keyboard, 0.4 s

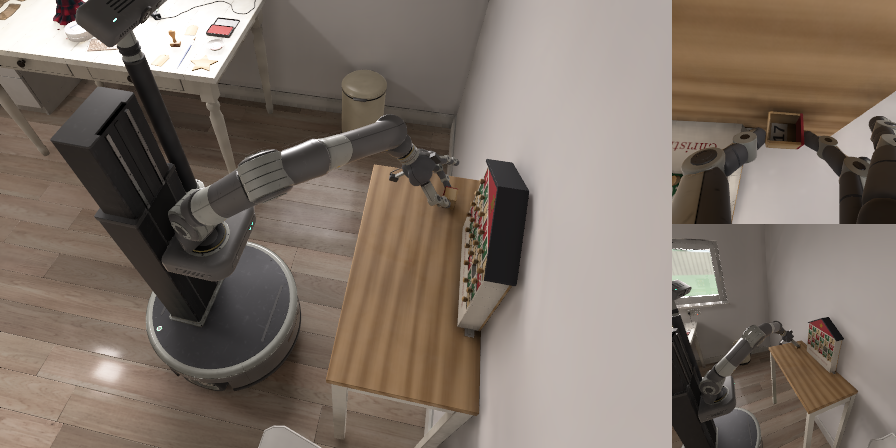R 324 1002 831, 68 72 -15, 21 0 98, 46, tips 0 -36 176, 30 113 166, 0 34 178, -30 112 167. Base. Camera 1050, 0 81 58, 100 1 0

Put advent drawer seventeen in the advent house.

> a6 r32 s3 i2 e8 j7 x15 index 0 -1 1 ring 0 -1 1
